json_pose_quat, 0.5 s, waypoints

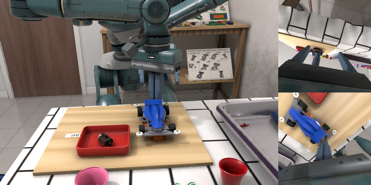R 469 -63 54, 0 -1 -100, -72 -69 1, 2. L 362 -17 57, 73 -18 -66, 22 98 -2, 92. Base. Camera 982 -233 283, -90 22 -37, 25 97 -3
{"right": {"position": [0.469, -0.063, 0.054], "rotation": [0.004, 0.920, -0.391, 0.002], "gripper": 0.002}, "left": {"position": [0.362, -0.017, 0.057], "rotation": [0.411, 0.096, 0.905, -0.055], "gripper": 0.092}, "base": [0.000, 0.000, 0.000]}

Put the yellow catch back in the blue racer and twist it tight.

{"right": {"position": [0.473, -0.060, 0.053], "rotation": [0.005, 0.859, -0.512, 0.002], "gripper": 0.000}}
